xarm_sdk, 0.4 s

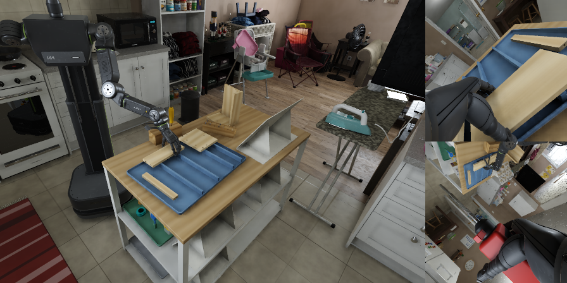R 488 -288 1398, 100 5 -4, -5 99 -10, 32, tips 13 -3 105, 21 44 100, 4 38 100, -12 40 99, -24 48 90. L 532 478 843, 0 0 -100, -83 -56 0, 81, tips 13 11 103, 18 -89 104, 3 -90 106, -10 -90 102, -23 -88 86. Base. Camera 1587 342 1646, -77 28 -57, 29 95 7
right.set_servo_cartesian([488.2, -288.4, 1397.7, -113.2, 83.6, -110.5])
right.set_gripper_position(332)
right.move_thumb(13.2, -2.8, 105.5)
right.move_index(21.3, 44.4, 99.9)
right.move_middle(3.8, 38.1, 99.9)
right.move_ring(-12.1, 39.8, 98.8)
right.move_little(-23.7, 47.8, 89.5)
left.set_servo_cartesian([532.0, 478.1, 843.4, 180.0, 0.2, -55.8])
left.set_gripper_position(850)
left.move_thumb(12.9, 11.0, 102.9)
left.move_index(17.6, -89.4, 104.1)
left.move_middle(3.0, -89.8, 105.6)
left.move_ring(-10.2, -89.7, 102.2)
left.move_little(-23.4, -87.9, 85.5)
base.move(0.0, 0.0, 0.0)

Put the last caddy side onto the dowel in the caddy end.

right.set_servo_cartesian([488.0, -288.4, 1398.2, -114.3, 83.5, -111.6])
right.set_gripper_position(175)
right.move_thumb(9.7, 22.8, 107.8)
right.move_index(16.3, 31.6, 92.8)
right.move_middle(4.6, 31.4, 94.8)
right.move_ring(-8.5, 31.6, 93.2)
right.move_little(-20.3, 41.5, 86.5)
left.set_servo_cartesian([531.9, 478.3, 843.6, 180.1, 0.2, -55.8])
left.set_gripper_position(766)
left.move_thumb(12.9, 0.0, 104.0)
left.move_index(17.6, -84.4, 105.1)
left.move_middle(3.0, -84.8, 104.6)
left.move_ring(-10.2, -84.7, 102.2)
left.move_little(-23.4, -85.4, 87.0)
base.move(-0.1, -0.1, 0.0)
